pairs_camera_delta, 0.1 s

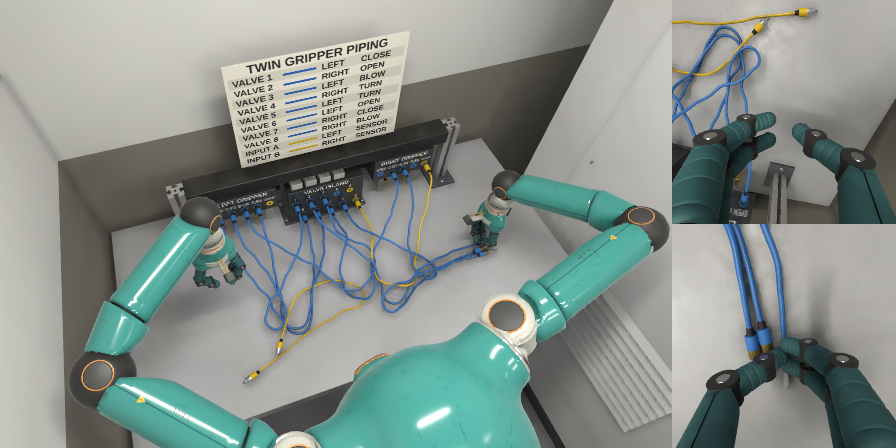R 406 43 1327, -2 58 81, -30 -78 55, 0, tips 0 -5 144, 12 4 146, -12 4 145. L -249 121 1042, -3 57 82, -85 42 -33, 15, tips 0 17 146, 12 -16 146, -12 -15 147. Base. Camera 1128, 2 -58 -82

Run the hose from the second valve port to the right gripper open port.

R: position x=+0 y=+4 z=+5 rotation rx=-0.1 ry=+0.0 rz=+0.0 grip=+9 thumb thumb_x=+0 thumb_y=-10 thumb_z=+1 index index_x=+0 index_y=+9 index_z=+1 middle middle_x=+0 middle_y=+11 middle_z=+2 | L: position x=+0 y=+0 z=+0 thumb thumb_x=+0 thumb_y=+1 thumb_z=+0 index index_x=+0 index_y=-1 index_z=+0 middle middle_x=+0 middle_y=+0 middle_z=+0
